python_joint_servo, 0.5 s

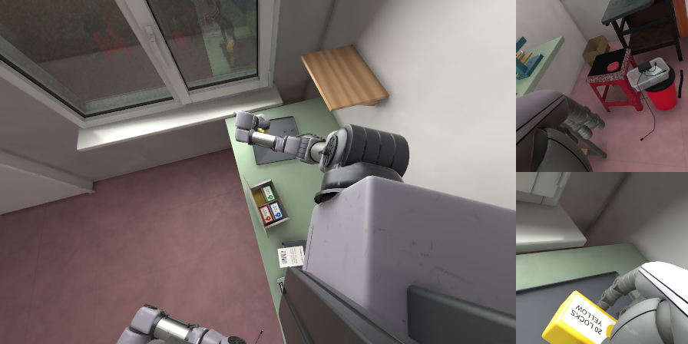R joints 0 31 75 -4 -93 116, 320 -610 115, -1 -4 -100, -50 -86 4, 17, tips 23 32 125, 24 88 125, 5 40 64, -11 40 66, -27 37 59. L joints 15 5 65 -12 -109 155, 383 390 70, 8 3 -100, 92 -39 6, 96, tips 15 12 123, 26 -105 124, 5 -106 125, -16 -106 122, -40 -102 103. Torso joints 596. Base. Head -74 69. Camera 175 -54 924, 10 -35 -93, -96 -27 0
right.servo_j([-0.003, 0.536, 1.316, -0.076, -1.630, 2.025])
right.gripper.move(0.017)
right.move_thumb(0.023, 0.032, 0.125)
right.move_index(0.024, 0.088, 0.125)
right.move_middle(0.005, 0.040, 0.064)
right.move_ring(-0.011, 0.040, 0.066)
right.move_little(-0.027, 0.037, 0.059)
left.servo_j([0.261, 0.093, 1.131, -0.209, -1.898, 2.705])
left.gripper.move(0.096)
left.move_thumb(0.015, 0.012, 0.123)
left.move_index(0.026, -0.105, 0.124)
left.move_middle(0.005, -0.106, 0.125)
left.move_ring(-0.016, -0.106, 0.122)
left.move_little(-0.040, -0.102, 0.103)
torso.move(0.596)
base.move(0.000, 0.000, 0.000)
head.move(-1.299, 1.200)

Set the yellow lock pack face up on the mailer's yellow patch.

right.servo_j([-0.360, 0.430, 1.696, -0.406, -1.352, 1.782])
right.gripper.move(0.002)
right.move_thumb(0.024, 0.042, 0.122)
right.move_index(0.023, 0.077, 0.125)
right.move_little(-0.027, 0.038, 0.059)
